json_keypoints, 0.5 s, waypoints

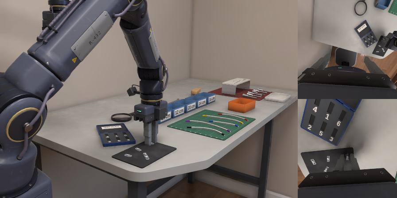R 500 -287 15, 0 0 -100, 98 -22 0, 19. L 446 6 288, 0 0 -100, 0 -100 0, 110. Camera -301 -672 358, 87 43 -23, 44 -90 1
{"right": {"points": [500.0, -286.4, 135.2, 480.9, -282.5, 15.2, 518.6, -291.0, 15.2]}, "left": {"points": [446.3, 5.5, 407.5, 446.0, -59.3, 287.5, 446.0, 70.7, 287.6]}}

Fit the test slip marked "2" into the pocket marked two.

{"right": {"points": [500.0, -286.4, 136.0, 486.3, -283.7, 16.1, 513.2, -289.8, 16.0]}, "left": {"points": [445.9, 5.6, 407.8, 445.9, -59.3, 287.8, 445.8, 70.7, 287.8]}}
